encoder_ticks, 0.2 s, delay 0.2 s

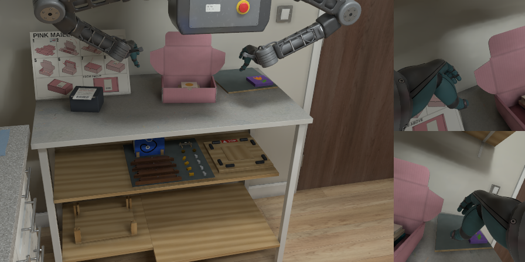R joints 9 74 -92 137 -66 -79 136, 277 -224 1070, 58 22 -79, 81 -29 51, 55, tips 15 12 125, 21 82 125, 4 82 125, -13 82 122. L joints 6 82 -64 130 -62 -38 140, 382 234 1078, 44 -40 -81, -87 5 -50, 55, tips 15 -12 124, 21 -82 125, 4 -82 125, -13 -82 122. Torso joints 753. Base. Camera -1503 495 1732, 85 -25 -47, -26 -96 4
2155,2886,999,3610,1294,1145,3591,55,15,12,125,21,82,125,4,82,125,-13,82,122,2114,2980,1318,3523,1343,1618,3639,55,15,-12,124,21,-82,125,4,-82,125,-13,-82,122,753,0,0,2048

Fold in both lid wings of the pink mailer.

2191,2861,1007,3575,1286,1089,3663,55,15,11,125,21,82,125,4,82,125,-13,82,122,2086,2928,1318,3485,1235,1504,3764,55,15,-12,124,21,-82,125,4,-81,125,-13,-82,122,754,0,0,2048
